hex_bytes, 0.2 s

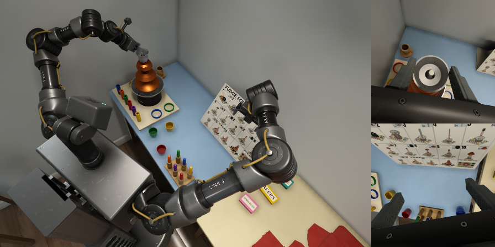R 305 779 534, -3 97 23, 77 17 -61, 110. L -204 713 940, 55 71 44, 62 0 -78, 59. Base. Camera 1867, 3 83 55, 100 -4 0

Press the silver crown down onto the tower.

8008008008008008000007F77FF80C800800800777800800800
